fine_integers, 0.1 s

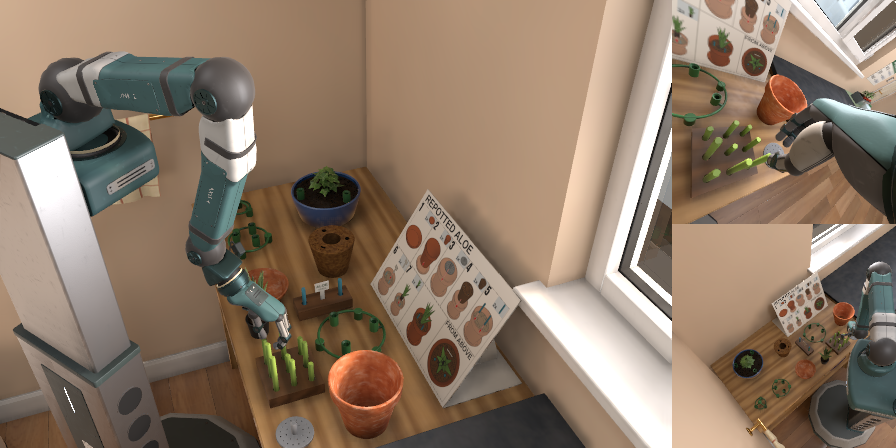R 119 -348 178, 0 0 -100, 12 -99 0, 24, tips 15 28 124, 21 66 126, 4 66 125. Base. Camera -568 -1023 1164, 65 47 -60, 57 -82 -3
11879,-34800,17847,31353,1898,57,2379,1510,2758,12438,2105,6647,12556,417,6625,12544,0,0,0

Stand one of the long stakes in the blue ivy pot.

11233,-35194,15654,31296,1720,29,2379,1515,2696,12449,2103,6602,12562,416,6646,12547,5,0,0
